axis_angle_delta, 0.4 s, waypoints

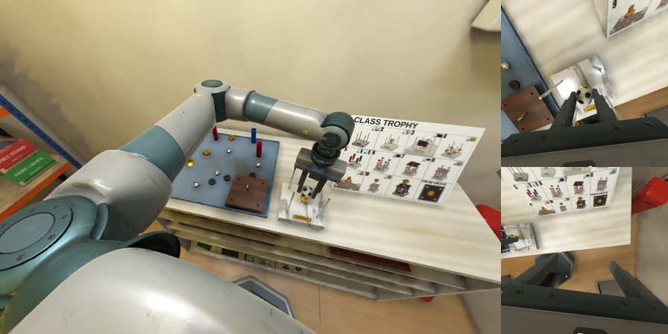R 527 -373 355, 0 0 -100, 0 -100 0, 128. L 500 10 103, 1 0 -100, -1 -100 0, 40. Head 28 49. Camera 125 35 601, 58 31 -75, 47 -88 0

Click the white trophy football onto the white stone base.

right position: 0.0 0.0 0.0
left position: -0.4 0.0 -2.2; rotation: -0.17 0.67 0.72 0.8; gripper: 3.0
